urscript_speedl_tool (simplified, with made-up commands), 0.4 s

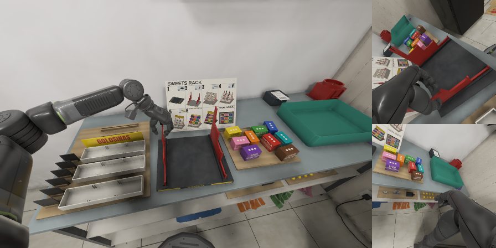R 490 320 37, 0 100 0, 38 0 92, 96, tips 15 -12 123, 21 106 124, 4 106 125, -13 107 122, -28 104 102. L -110 436 410, -14 99 2, -99 -14 -4, 22, tips 14 -26 124, 21 -63 125, 4 -63 125, -10 -40 66, -21 -39 60. Base. Camera 611, 0 68 73, 100 0 0

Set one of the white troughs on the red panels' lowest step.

right: speedl(in_tool([0.000, 0.000, 0.000, 0.00, 0.00, 0.00]), a=5)
right: rq_move(0)
right: set_thumb([0.000, 0.000, 0.000])
right: set_index([0.000, 0.000, 0.000])
right: set_middle([0.000, 0.000, 0.000])
right: set_ring([0.000, 0.000, 0.000])
right: set_little([0.000, 0.000, 0.000])
left: speedl(in_tool([0.021, 0.040, -0.017, 0.09, 0.02, -0.61]), a=5)
left: rq_move(195)
left: set_thumb([0.000, 0.000, 0.000])
left: set_index([0.000, 0.000, 0.000])
left: set_middle([0.000, 0.000, 0.000])
left: set_ring([0.000, 0.000, 0.000])
left: set_little([0.000, 0.000, 0.000])
set_base([0.000, 0.000, 0.000])
